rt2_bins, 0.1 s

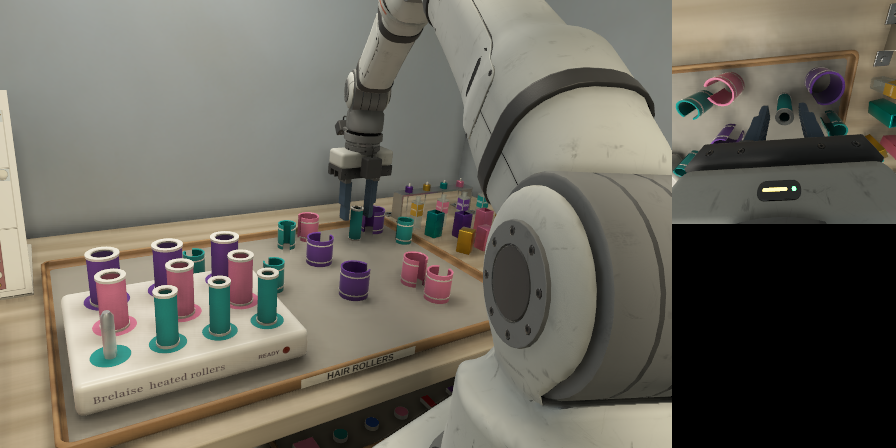R 628 -370 62, 1 0 -100, -19 -98 0, 42. Camera -19 276 376, 69 -63 -35, -66 -75 7

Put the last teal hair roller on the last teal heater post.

0 128 128 127 128 128 128 213
